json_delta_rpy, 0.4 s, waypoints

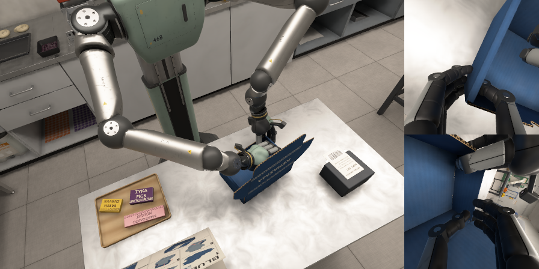R 597 119 93, 4 84 -53, -30 52 80, 4, tips 0 -12 145, 23 11 147, 0 10 147, -23 10 146. L 512 154 29, 34 2 -94, 38 -92 11, 7, tips 0 10 143, 23 -6 143, 0 -15 145, -23 -12 145. Base. Camera 896 -281 867, -56 24 -80, 52 85 -11

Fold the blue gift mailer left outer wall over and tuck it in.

{"right": {"position": {"x": 5.1, "y": 32.8, "z": 19.2}, "rotation": {"roll": 2.6, "pitch": -7.8, "yaw": 6.2}, "grip": 0.02, "thumb": {"thumb_x": 0.0, "thumb_y": 0.3, "thumb_z": 0.0}, "index": {"index_x": 0.0, "index_y": -0.2, "index_z": 0.3}, "middle": {"middle_x": 0.0, "middle_y": -0.1, "middle_z": -0.2}, "ring": {"ring_x": 0.0, "ring_y": 0.0, "ring_z": 0.1}}, "left": {"position": {"x": 0.5, "y": -0.8, "z": -1.3}, "rotation": {"roll": -0.1, "pitch": -0.3, "yaw": 0.0}, "grip": 0.00, "thumb": {"thumb_x": 0.0, "thumb_y": -16.5, "thumb_z": -9.1}, "index": {"index_x": 0.0, "index_y": 8.6, "index_z": -3.9}, "middle": {"middle_x": 0.0, "middle_y": 12.2, "middle_z": -4.0}, "ring": {"ring_x": 0.0, "ring_y": 1.4, "ring_z": -0.1}}, "base": {"forward": 0.0, "left": 0.1, "turn_left": 0.0}}
